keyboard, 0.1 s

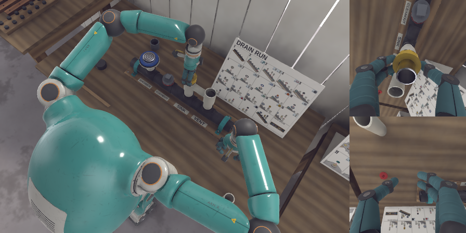R 220 938 314, 0 100 1, -81 -1 59, 40, tips 0 -29 145, 12 28 147, -12 28 147. L 73 883 639, 0 100 -3, 39 2 92, 47, tips 0 32 145, 12 -32 146, -12 -31 146. Base. Camera 1101, 0 89 45, 100 -1 0

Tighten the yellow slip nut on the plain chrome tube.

L> d1 e11 x15
